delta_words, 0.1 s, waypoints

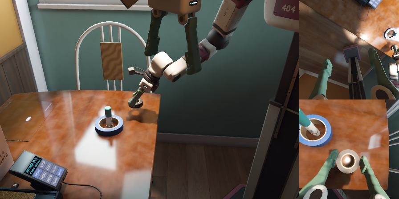R -62 561 943, -53 84 11, 21 0 98, 59. L 40 182 458, 0 100 0, -64 0 77, 100. Camera 629, 0 51 86, 100 0 0

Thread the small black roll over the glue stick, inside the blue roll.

R left 26 up 49 near 29 tipaway 0 close 9 L near 1
